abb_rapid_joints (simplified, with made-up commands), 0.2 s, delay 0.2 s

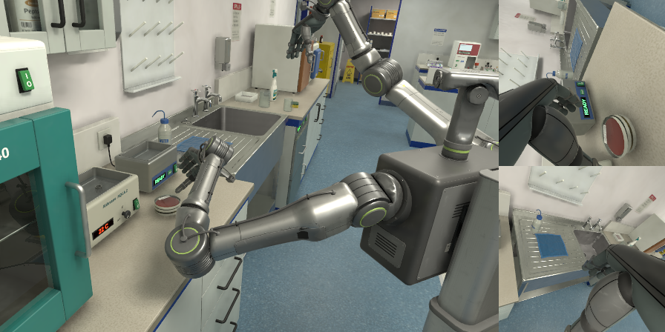R joints 120 4 36 13 -114 29, 708 70 552, 0 0 -100, 100 0 0, 114, tips 18 -13 147, 25 124 148, 5 125 149, -15 125 145, -33 123 122. L joints 21 68 121 43 -77 -11, 628 545 140, 38 55 -74, -85 52 -6, 105, tips 18 6 148, 24 -117 149, 5 -117 149, -15 -118 145, -33 -117 125. Torso joints 665. Camera -488 886 694, 81 -43 -39, -44 -89 7
T_ROB_R: MoveAbsJ [120.0,4.2,36.2,12.6,-114.4,29.0], v10, fine, tool0;
T_ROB_R: g_MoveTo 114.2;
T_ROB_R: Set_thumb [17.8,-12.6,147.0];
T_ROB_R: Set_index [25.1,124.1,148.4];
T_ROB_R: Set_middle [4.7,124.6,149.1];
T_ROB_R: Set_ring [-14.9,125.1,144.7];
T_ROB_R: Set_little [-33.4,122.9,122.4];
T_ROB_L: MoveAbsJ [21.1,67.6,121.2,42.6,-77.1,-11.0], v10, fine, tool0;
T_ROB_L: g_MoveTo 105.3;
T_ROB_L: Set_thumb [18.0,5.8,148.3];
T_ROB_L: Set_index [24.5,-117.4,149.0];
T_ROB_L: Set_middle [4.8,-117.1,149.1];
T_ROB_L: Set_ring [-14.7,-117.6,145.0];
T_ROB_L: Set_little [-33.1,-117.5,125.1];
Set_torso [664.9];

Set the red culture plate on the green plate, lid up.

T_ROB_L: MoveAbsJ [21.4,68.3,124.0,43.1,-79.5,-8.7], v60, fine, tool0;
T_ROB_L: g_MoveTo 105.8;
T_ROB_L: Set_thumb [18.2,6.2,148.3];
T_ROB_L: Set_index [24.5,-117.3,149.0];
T_ROB_L: Set_middle [4.9,-116.7,149.0];
T_ROB_L: Set_ring [-14.6,-117.2,144.8];
